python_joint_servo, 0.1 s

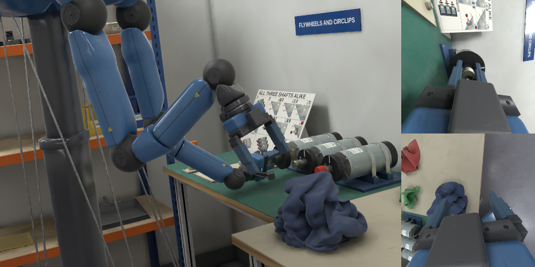R joints 12 6 125 0 -105 33, 506 -305 260, 43 -9 -90, -65 -72 -24, 94. L joints 10 -1 55 -127 -58 -149, 477 442 80, 59 80 11, 19 -27 94, 29. Torso joints 753. Camera 595 -1547 562, -19 97 -18, 98 17 -11
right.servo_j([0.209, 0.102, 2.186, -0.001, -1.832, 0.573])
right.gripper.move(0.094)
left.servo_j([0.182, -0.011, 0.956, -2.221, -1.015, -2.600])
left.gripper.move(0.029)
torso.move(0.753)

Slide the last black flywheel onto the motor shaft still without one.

right.servo_j([0.213, 0.100, 2.187, 0.002, -1.831, 0.570])
left.servo_j([0.196, 0.031, 0.909, -2.237, -1.026, -2.583])
left.gripper.move(0.000)
